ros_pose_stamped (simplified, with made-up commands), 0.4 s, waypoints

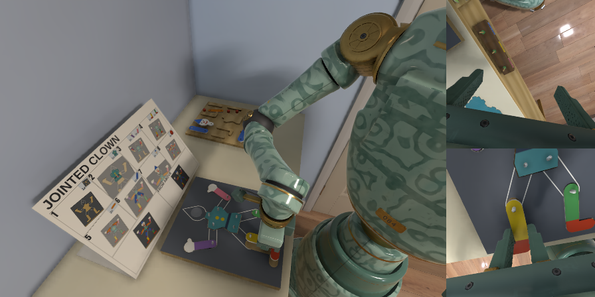R 375 -136 64, 0 -1 -100, -75 -66 1, 22. L 412 120 178, 0 0 -100, 0 100 0, 110. Base. Camera 596 7 603, -39 -61 -69, -85 53 1
right_pose: {position: {x: 0.3747, y: -0.1364, z: 0.0644}, orientation: {x: 0.911, y: -0.413, z: 0.002, w: 0.005}}
right_gripper: {position: 0.0222}
left_pose: {position: {x: 0.4121, y: 0.1199, z: 0.1778}, orientation: {x: 0.000, y: -1.000, z: 0.000, w: 0.000}}
left_gripper: {position: 0.1100}
base: {forward: 0.0000, left: 0.0000, turn_left: 0.000}

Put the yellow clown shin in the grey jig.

right_pose: {position: {x: 0.3761, y: -0.1320, z: 0.0442}, orientation: {x: 0.910, y: -0.414, z: 0.002, w: 0.003}}
right_gripper: {position: 0.0202}
left_pose: {position: {x: 0.4116, y: 0.1195, z: 0.1778}, orientation: {x: 0.000, y: -1.000, z: 0.000, w: 0.000}}
base: {forward: 0.0000, left: 0.0001, turn_left: 0.000}
